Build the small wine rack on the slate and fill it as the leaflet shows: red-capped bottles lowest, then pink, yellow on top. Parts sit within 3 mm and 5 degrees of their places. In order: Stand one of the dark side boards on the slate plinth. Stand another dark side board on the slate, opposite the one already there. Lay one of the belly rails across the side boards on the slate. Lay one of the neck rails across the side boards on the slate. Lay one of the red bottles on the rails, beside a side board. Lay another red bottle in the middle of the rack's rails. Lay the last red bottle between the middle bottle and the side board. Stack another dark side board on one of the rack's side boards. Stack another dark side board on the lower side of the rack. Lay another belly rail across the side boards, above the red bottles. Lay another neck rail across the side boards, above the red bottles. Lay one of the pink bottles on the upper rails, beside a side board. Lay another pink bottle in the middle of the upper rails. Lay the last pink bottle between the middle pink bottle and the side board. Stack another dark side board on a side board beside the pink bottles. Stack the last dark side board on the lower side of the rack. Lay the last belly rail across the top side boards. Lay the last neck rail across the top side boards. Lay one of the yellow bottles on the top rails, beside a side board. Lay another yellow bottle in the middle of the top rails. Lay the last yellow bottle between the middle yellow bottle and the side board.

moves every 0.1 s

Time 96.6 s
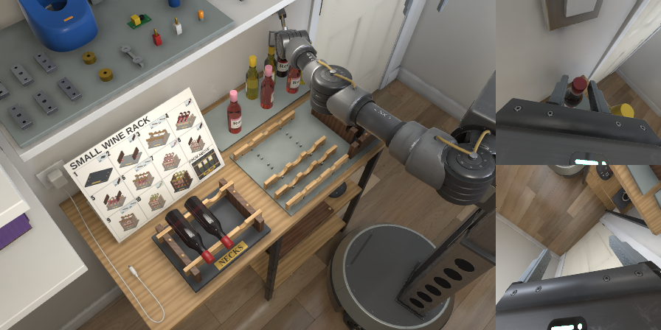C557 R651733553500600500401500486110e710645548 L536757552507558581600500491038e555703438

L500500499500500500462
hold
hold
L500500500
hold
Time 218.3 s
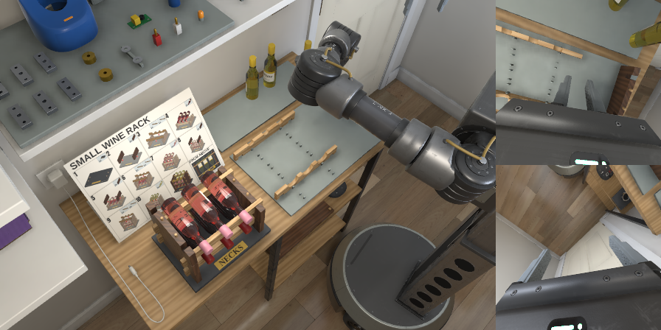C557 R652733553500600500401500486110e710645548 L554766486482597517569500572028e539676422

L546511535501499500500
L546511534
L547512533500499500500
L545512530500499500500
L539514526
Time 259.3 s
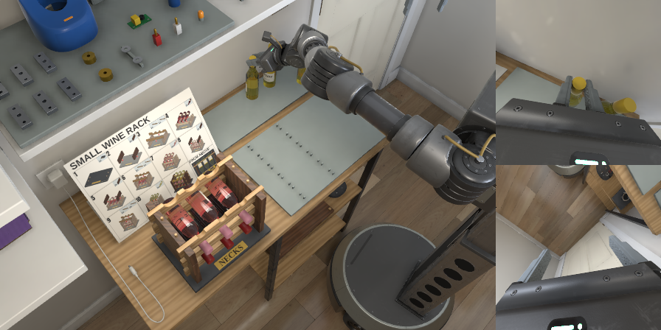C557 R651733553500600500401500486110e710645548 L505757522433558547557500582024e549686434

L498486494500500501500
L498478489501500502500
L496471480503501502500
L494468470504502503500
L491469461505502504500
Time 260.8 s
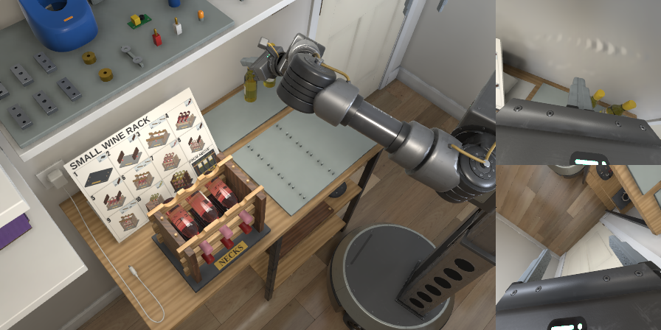C557 R651733553500600500401500486110e710645548 L499734497431547556561497579000e532665407

L501501505499501500540
L502504511498503499540
L504507518497504498537
L506510525496507497500
L508513531495509496500
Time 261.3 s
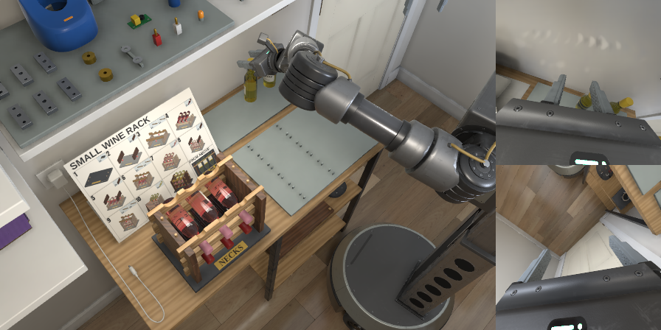C557 R651733553500600500401500486110e710645548 L500737504436550558566498575048e533666411

L508516533495509496500
L508518532496509496500
L506517526497507497500e504521514
L504515518497505498500e503519510
L502511509498503499500
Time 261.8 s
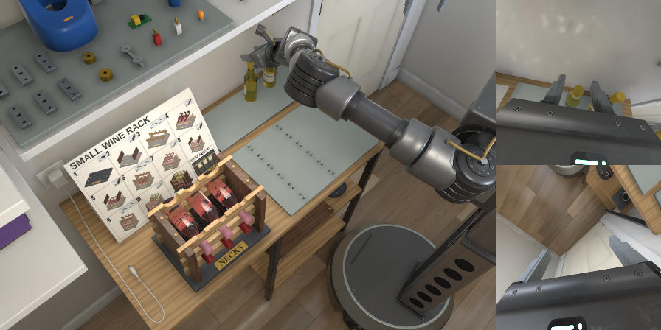C557 R652733553500600500401500486110e710645548 L504745518446558561575500566048e537675419

L502506505
L501501502500501500500
hold
L500500499
hold
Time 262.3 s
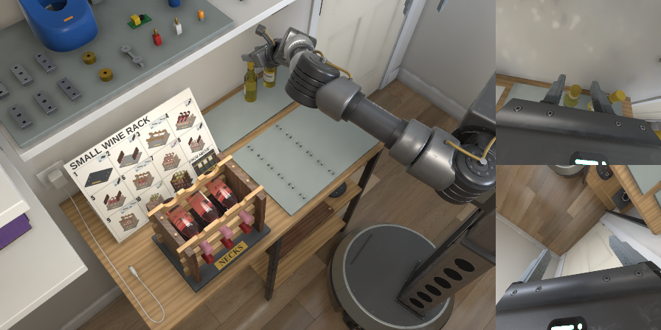C557 R652733553500600500401500486110e710645548 L504747519448559562576500565048e537676420

hold
L499502500501500500490
L499504501
L500510501
L500515501
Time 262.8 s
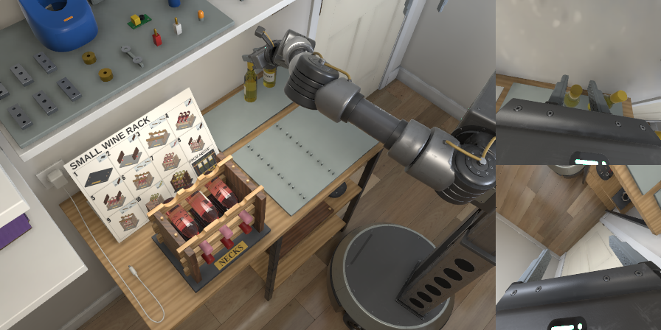C557 R651733553500600500401500486110e710645548 L504749519448558562576500565038e537678421

L500519500
L500517500
L500514500
L500508500
hold
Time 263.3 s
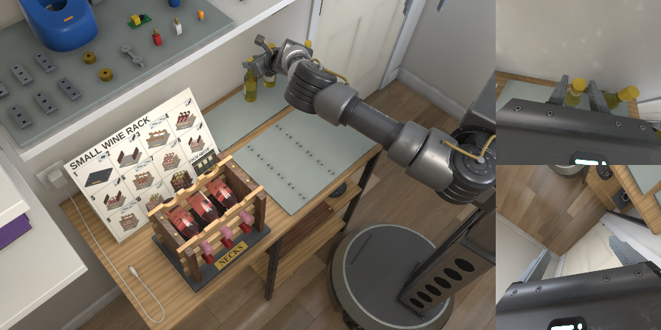C557 R651733553500600500401500486110e710645548 L504756520448558562576500565038e538683422

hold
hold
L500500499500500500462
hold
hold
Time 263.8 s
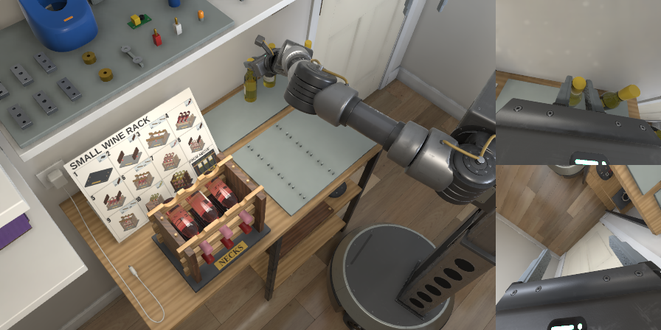C557 R651733553500600500401500486110e710645548 L504757520448558562576500564024e537683422

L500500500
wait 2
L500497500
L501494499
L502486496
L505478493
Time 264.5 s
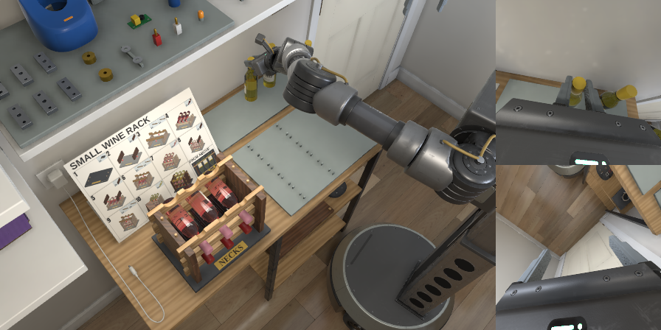C557 R651734553500600499401500486110e710645548 L504754519448559562576500565024e537682421

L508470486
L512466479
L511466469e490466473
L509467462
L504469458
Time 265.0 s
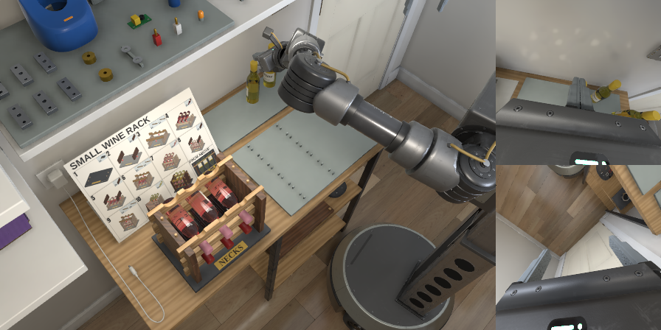C557 R652733553500600499401500486110e710645548 L509737505448558562576500565000e532667410

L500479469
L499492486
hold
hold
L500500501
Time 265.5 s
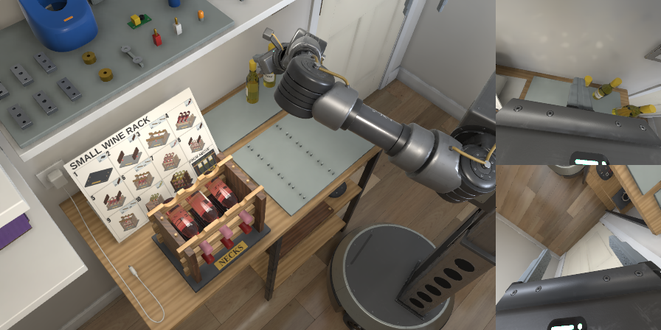C557 R651733553500600500401500486110e710645548 L509733499448558562576500564000e530662402

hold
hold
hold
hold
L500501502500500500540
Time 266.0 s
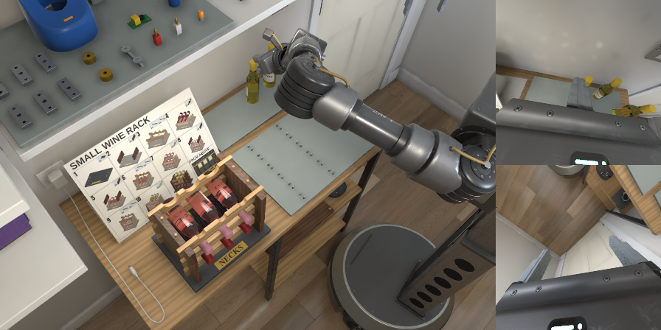C557 R651733553500600500401500486110e710645548 L508733499448558562576500565000e530662402

L500503505499500499540
L499505509498500498540
L498508514496500497534
L497512520494500496500
L496516526493500494500
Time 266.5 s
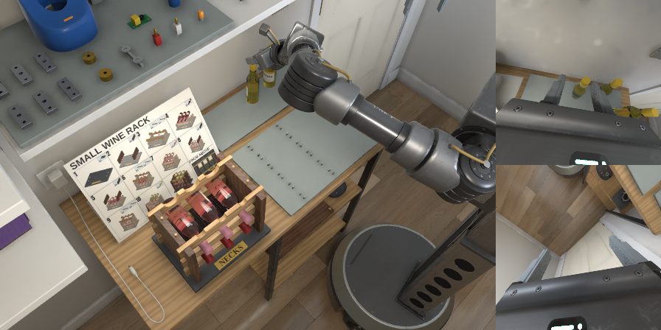C557 R651733553500600500401500486110e710645548 L508737506451565558576500565048e532664408

L496519529493500494500
L497521526494500494500
L498519520495500496500
L498515513496500497500
L499510507
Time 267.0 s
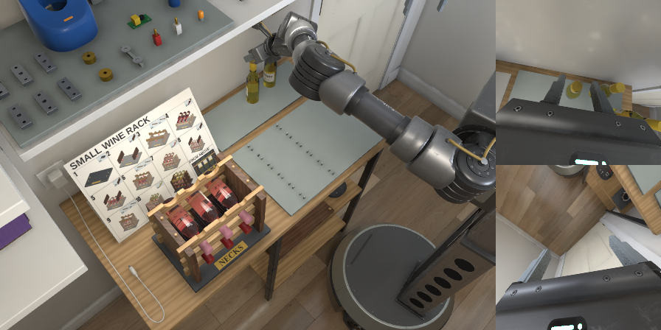C557 R651733553500600500401500486110e710645548 L506747517457574551577500564048e540672423

L499505504499500499500
hold
L500501500
hold
hold
hold
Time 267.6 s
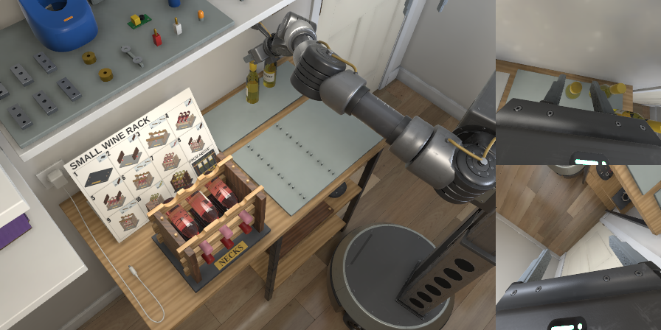C557 R651733553500600500401500486110e710645548 L506748518457574551576500564048e541674424

L500502500501500500490
L500504500
L500510500
L500514500500500501500
L500518500
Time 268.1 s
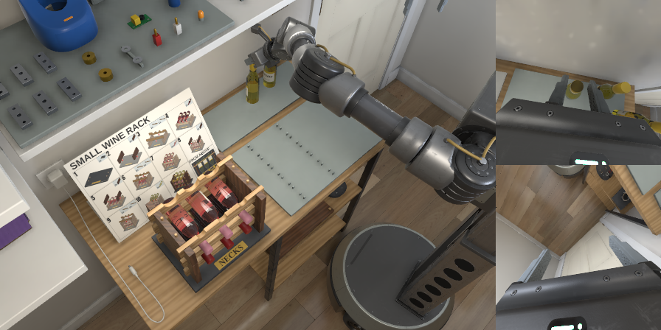C557 R651733553500600500401500486110e710645548 L506752518456574551576500564038e541676424

L500517500
L500513499
L500507499
L500504499
L500501500
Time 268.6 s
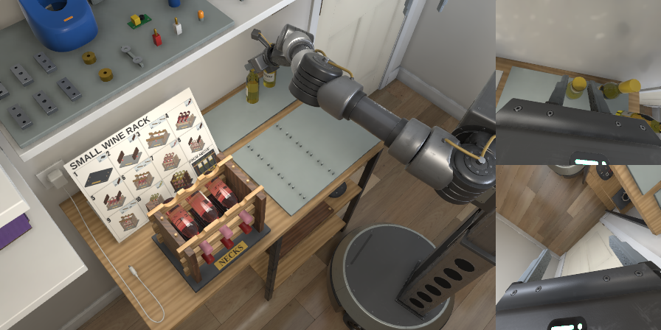C557 R651733553500600500401500486110e710645548 L506757518456574551576500564038e540680425

hold
L500499500501500500463
hold
L500500500500500500500
hold
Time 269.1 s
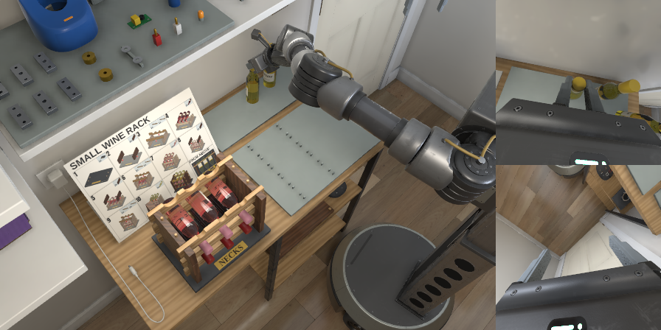C557 R651733553500600500401500486110e710645548 L506757518456573552576500564024e540680425

hold
hold
L500497498
L499494497
L498486493501500500500
L498478488502500502500
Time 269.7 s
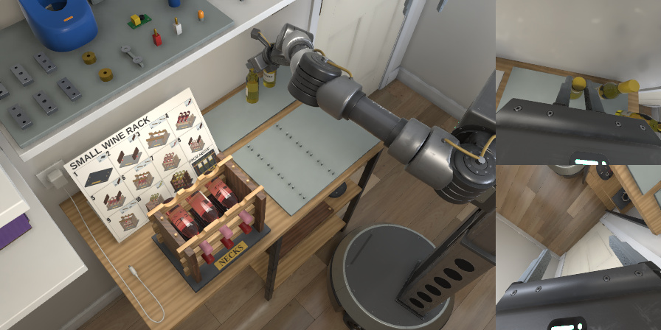C557 R651734553500600499401500486110e710645548 L506755517456574552576500564024e539679423

L496471477503500503500e486474474
L493467468504500504500
L490467458505500504500
L488468452506500505500
L488469449506500505500
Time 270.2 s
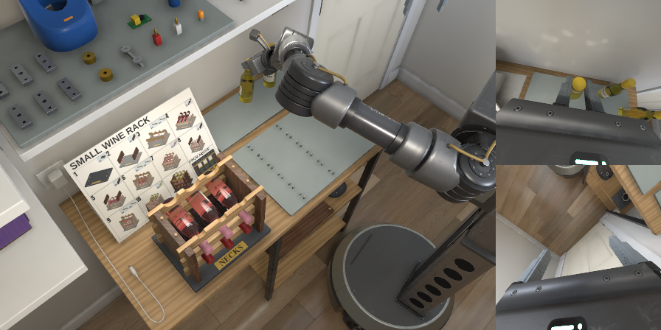C557 R651733553500600499401500486110e710645548 L502740500452566557576500565024e530666404

L488471448506500505500e485481440
L488471447506500505500e488484438
L488471448506500506500e491489437
L487470447507500506500e494493434
L487471448507500506500e497500432
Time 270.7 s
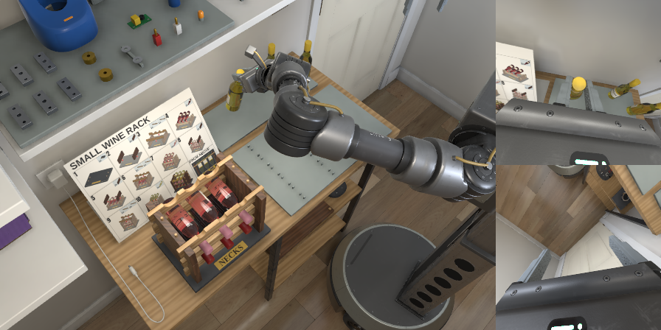C557 R651733553500600499401500486110e710645548 L495726474446555564576500565024e523659373

L487472447507500506500e499512427
L487474447507500506500
L486478445507500506500
L486481445507500506500
L486487444507500507500
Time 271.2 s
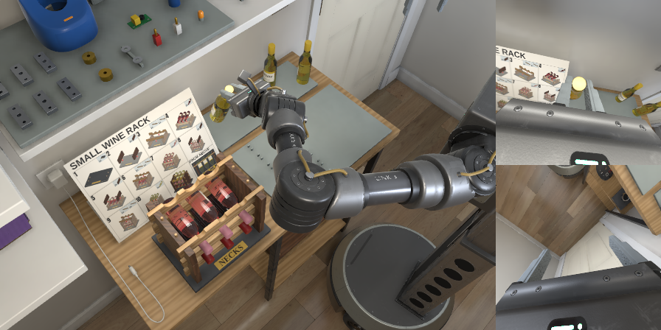C557 R651733553500600499401500486110e710645548 L487714447441542569576500565024e525667337

L486491443508500507500
L486496442508500507500
L485497442508500507500
L485499443507500507500
L485499444507500507500
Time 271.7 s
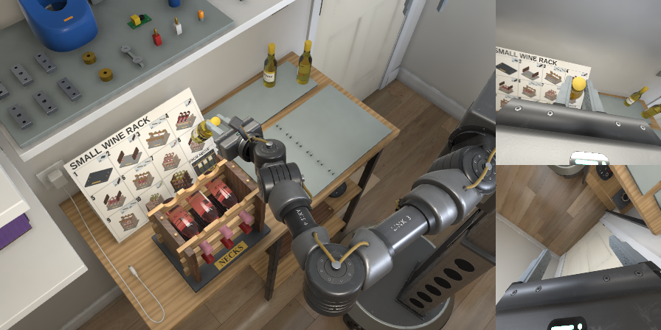C557 R651733553500600500401500486110e710645548 L478712418438526574577500564024e538684306

L486498448507500506500
L486498450506499506500
L485497454504499505500
L483496456503499503500e523512483
L481494456502500502500e519512486
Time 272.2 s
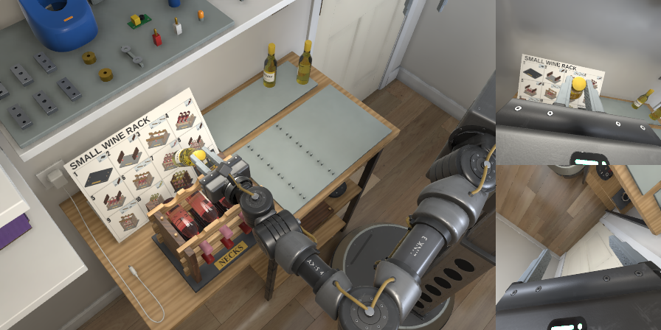C557 R651733553500600500401500486110e710645548 L470712394436515576576500565024e552692291

L479494456e516511489
L480498460501499502500
L483503466
L488509475
L493511483
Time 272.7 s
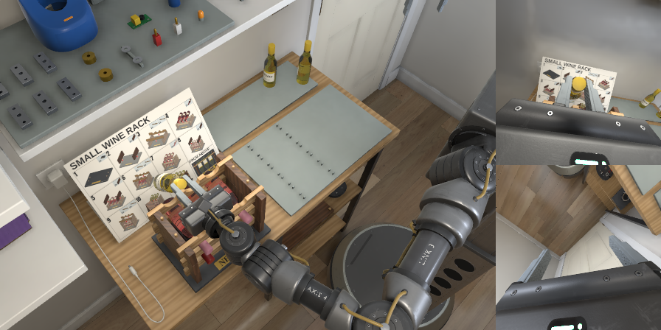C557 R651733553500600500401500486110e710645548 L461712376436513576576500565024e558695288

L497510492
L499507497
hold
L501500500501500500500
hold
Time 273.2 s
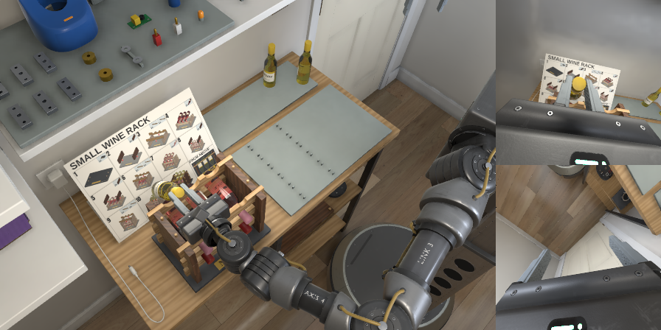C557 R651733553500600500401500486110e710645548 L459716373436514575576500565024e557695288

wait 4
L501497500
hold
hold
hold
L502499499501501501500
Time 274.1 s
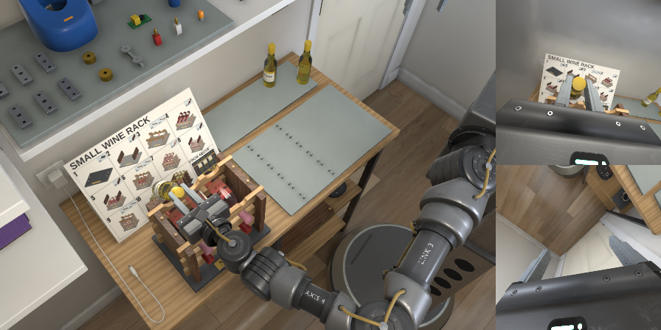C557 R651733553500600500401500486110e710645548 L459716373436514575576500565024e558695288

L503500498
L505503494500500500500
L508506491499500499500
L513511487497500498500
L516517484495500496500
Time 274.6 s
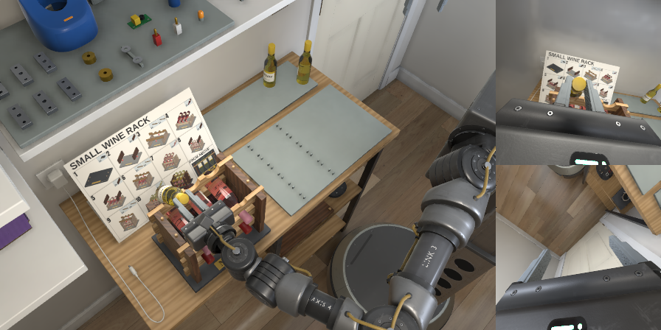C557 R651733553500600500401500486110e710645548 L462719369436515576576500564023e561697286

L519527480491500492500
L519532478489500490500e517504491
L518536479489500489500e514504493
L515537482489500490500
L512535486489500491500
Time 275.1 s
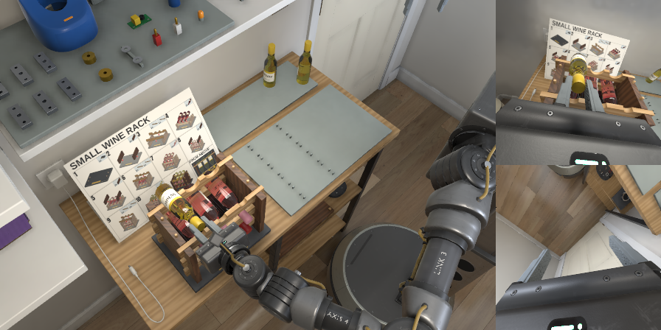C557 R651733553500600500401500486110e710645548 L470734360439534572576500565024e568699281

L509532490490500492500
L506526494492500493500
L504520496494500494500
L503513497
L501507498
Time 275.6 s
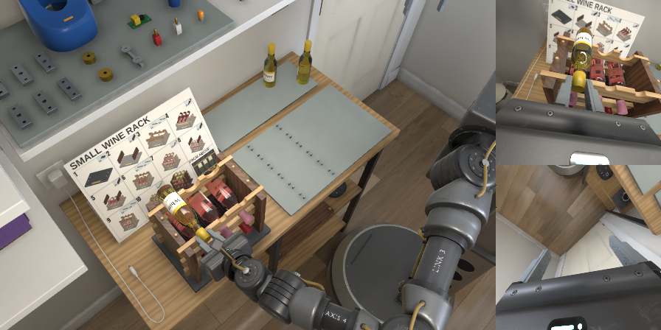C557 R651733553500600500401500486110e710645548 L473745356443547567576500565024e568697281

L501504499498500498500
hold
hold
hold
L500501499498500498512
hold
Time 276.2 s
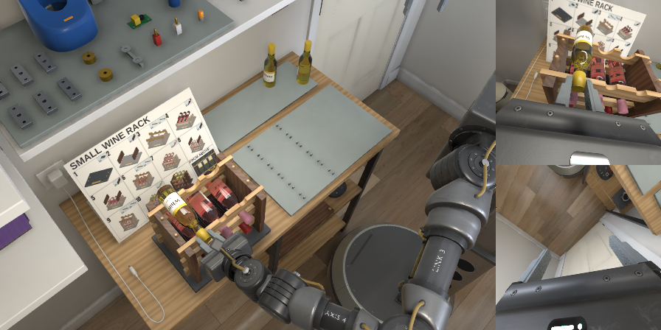C557 R651733553500600500401500486110e710645548 L473746356443548567576500565024e567697282

hold
L500500501
hold
hold
hold
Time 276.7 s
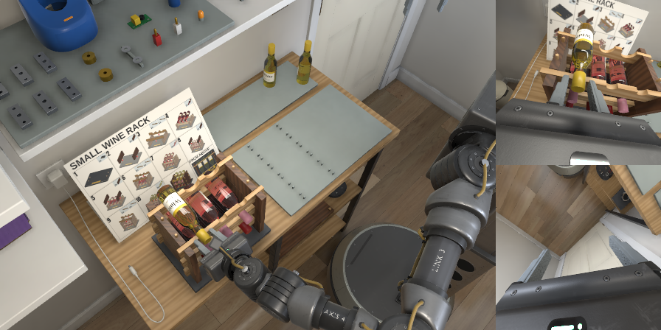C557 R651733553500600500401500486110e710645548 L473746356444550566576500565036e567696282

hold
hold
L499500500
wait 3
L500501500
L501502500500500500464
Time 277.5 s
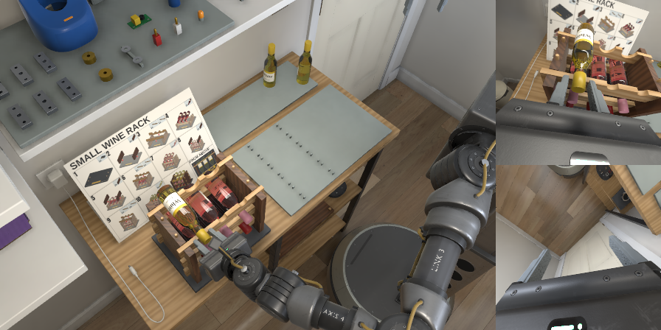C557 R651733553500600500401500486110e710645548 L473746356444550566576500565036e567696282

L501502500
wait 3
L500501499
hold
L501501499
L501501498
hold
L501501498500500500512
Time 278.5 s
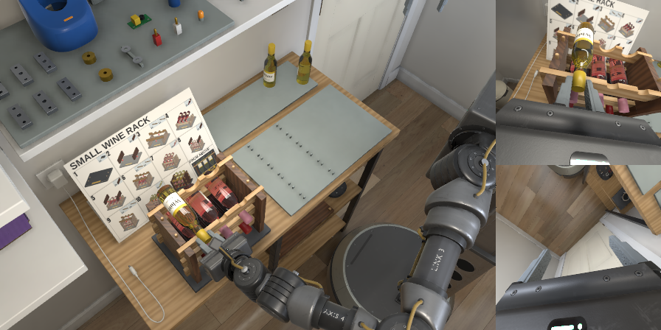C557 R651733553500600500401500486110e710645548 L473747356444550566576500565024e567696282

hold
hold
L500499500
hold
hold
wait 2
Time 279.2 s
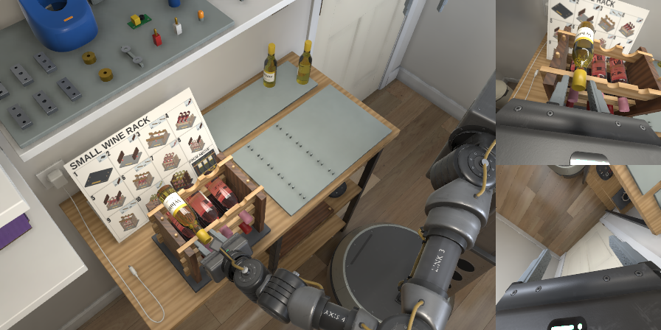C557 R651733553500600500401500486110e710645548 L473747356444550566576500565036e567696282

hold
L500500500500500500464
hold
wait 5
L501500499
L502500498
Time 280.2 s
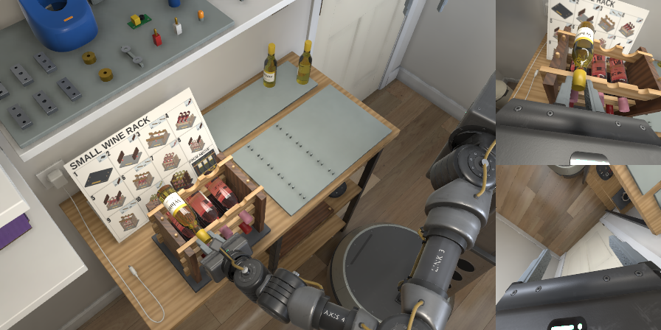C557 R651733553500600500401500486110e710645548 L473747356444550566576500565024e567696282

hold
L502500498
hold
L501500499500501500512
hold
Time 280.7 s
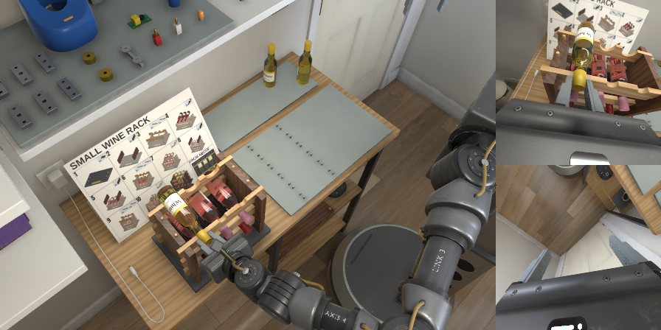C557 R651733553500600500401500486110e710645548 L474747355444550566576500565024e567696282

hold
L501500500500500500500
hold
L500499500
hold
hold
